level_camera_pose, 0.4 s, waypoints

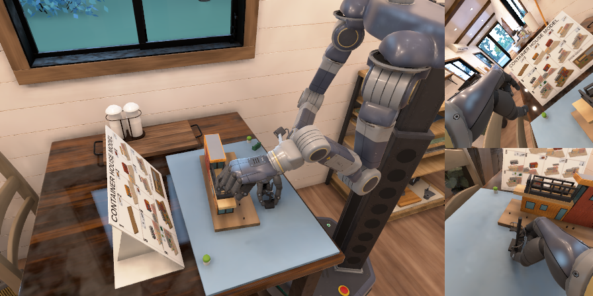R 168 757 690, 5 87 -50, -99 -2 -14, 16, tips 15 25 124, 15 66 125, 7 45 63, -10 42 56, -22 41 51. L 24 542 522, -40 91 -12, 90 42 11, 27, tips 15 -18 124, 15 -75 125, 6 -44 74, -10 -40 66, -22 -39 59. Base. Camera 787, 1 61 80, 100 -1 0
R542689423505587450401498486016t500500500i500500500m500500500r500500500l500500500 L506635381460591488590542511027t500500500i500500500m500500500r500500500l500500500 B500500500

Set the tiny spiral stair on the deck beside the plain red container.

R542685423505586450401497485001t501506499i501494499m500500501r501499500l500500501 Lt499500500m500501500
